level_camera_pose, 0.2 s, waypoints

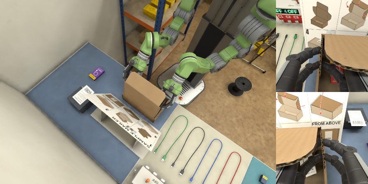R -34 766 409, -47 69 -55, -76 0 65, 0, tips 18 -6 145, 18 6 145, -18 9 145, -18 -4 145. L 144 766 269, -42 69 -59, -81 0 59, 0, tips 18 5 146, 18 -8 145, -18 -9 146, -18 3 145. Base. Camera 1763, 2 91 41, 100 -2 0
R491692352453569445424500565000t500500500i500500500m500500500r500500500 L536691317458569441419500559000t500500500i500500500m500500500r500500500 B500500500

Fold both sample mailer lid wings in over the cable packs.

R496697357446558439426503567001t500524485i500466476m500463475r500532478 L539696322453558433417497556000t500474483i500535477m500537475r500470479
